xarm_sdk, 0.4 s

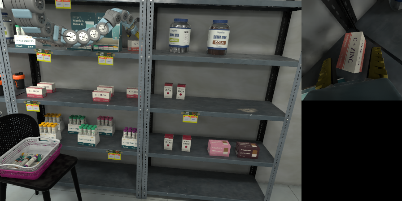R 872 299 1376, 61 45 -65, 41 -88 -23, 92. Base. Camera -9 -1254 1473, 53 79 -32, 84 -55 4
arm.set_servo_cartesian([872.4, 299.4, 1376.0, -160.3, -46.5, 10.2])
arm.set_gripper_position(849)
base.move(0.0, 0.0, 0.0)

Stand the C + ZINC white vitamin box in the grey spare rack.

arm.set_servo_cartesian([896.0, 317.1, 1342.4, -160.3, -47.7, 0.8])
base.move(-0.1, 0.2, 0.0)
